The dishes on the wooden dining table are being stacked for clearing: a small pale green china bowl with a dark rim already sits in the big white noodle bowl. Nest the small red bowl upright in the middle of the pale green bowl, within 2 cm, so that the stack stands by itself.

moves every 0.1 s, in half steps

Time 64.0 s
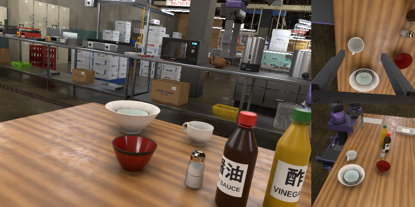C514 R554504438500600500451500413080e634410457

R500500500500500500460
R486502496499500502460
R464504489496500502460
R444514481492500505468
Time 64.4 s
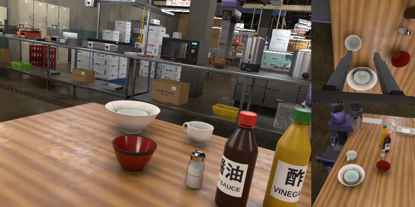C514 R550504437500600499452499413047e631411456

R425528476489500507500
R416540473487500509500
R414552472487500509500
R418560469486500508500
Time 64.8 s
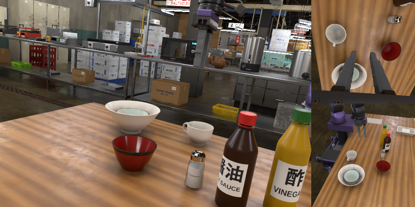C514 R533513431495599490452488413030e616416454

R419566470486500508500
R427570470486500510500
R432576469486500510500
R435580468486500510500
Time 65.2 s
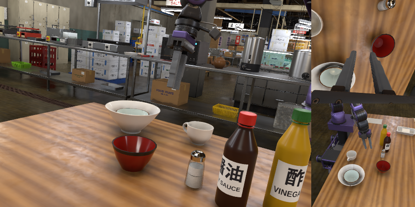C514 R515531423488597478453475415030e599425452

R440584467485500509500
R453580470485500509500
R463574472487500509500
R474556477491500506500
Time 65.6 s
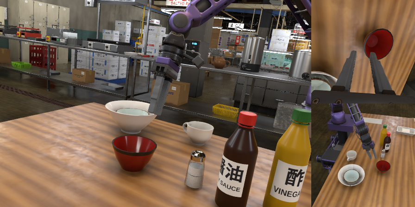C514 R505547417483594469455465418030e586436454

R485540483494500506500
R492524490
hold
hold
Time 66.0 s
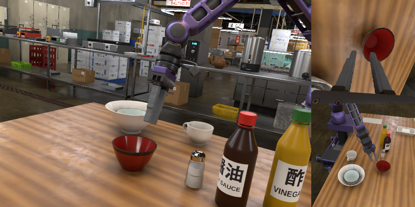C514 R503552415481593467455462419030e582440454

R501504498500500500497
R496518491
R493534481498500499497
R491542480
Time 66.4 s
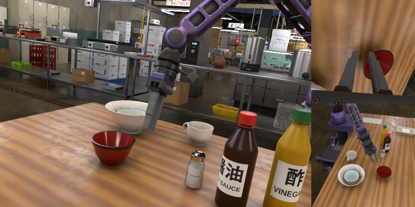C514 R502557412482592466455462419024e580443453

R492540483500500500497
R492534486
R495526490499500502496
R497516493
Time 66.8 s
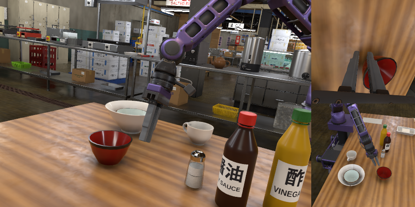C514 R501564410482592466455461419017e576448452

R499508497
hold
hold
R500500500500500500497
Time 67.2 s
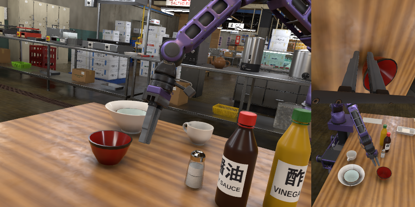C514 R501564409481592466455461419017e576449452

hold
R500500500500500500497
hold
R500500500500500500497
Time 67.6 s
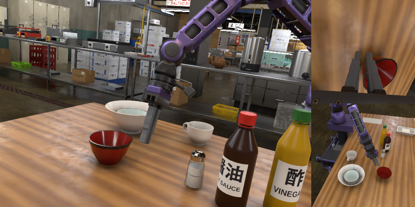C514 R501564409481592466455461419006e576449452

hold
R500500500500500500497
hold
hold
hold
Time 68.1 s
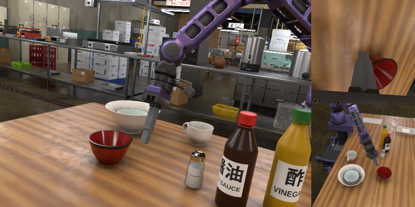C514 R501564409481592466455461419000e576449452

R502480508500500500526
R501460517
R496446526
R483446530
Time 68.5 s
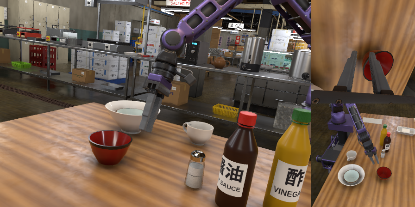C514 R500555414481592466455461419026e579444454

R461456532501500498500
R441476529
R441512515
R453540499
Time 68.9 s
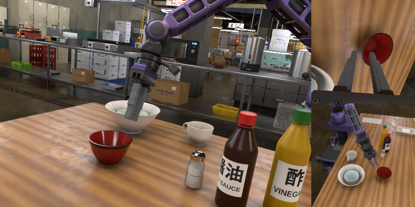C514 R489553418482592466455462419026e575449455

R470550488
R482546487501500503497
R490536486
R495528490500500500497
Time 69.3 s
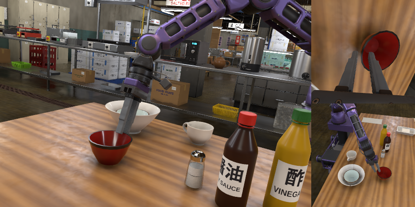C514 R485562415482592467455462419020e570458453

R497516493
R498510496500500500497
hold
hold
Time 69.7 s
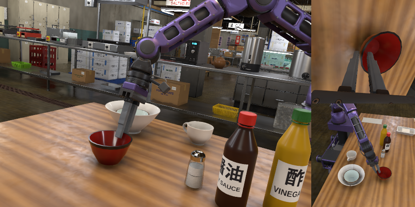C514 R484564415482593467455462419017e569460452

R500498500500500500497
hold
R500500500500500500497
hold
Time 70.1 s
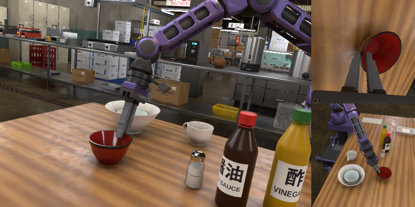C514 R484564415482593467455462419011e569460452

R500500500500500500497
hold
R500500500500500500497
hold
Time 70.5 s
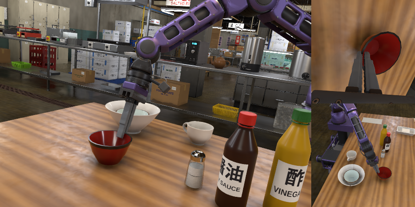C514 R484564415482592466455462419003e569460452

hold
hold
R501484503
R501464503500500500506
R500442507
